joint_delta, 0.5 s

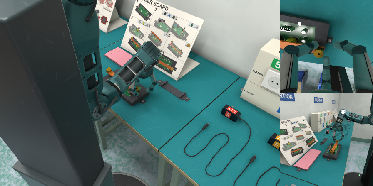R joints 18 -11 116 36 -87 118, 347 -16 72, 0 0 -100, -67 -74 0, 42, tips 0 -31 153, 24 14 152, -25 14 152. Torso joints 828. Base. Camera -294 -309 754, 64 30 -71, 41 -91 -2

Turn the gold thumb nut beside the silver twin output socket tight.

R401498503465554582499t500502500i500500500m501499500 B500500499
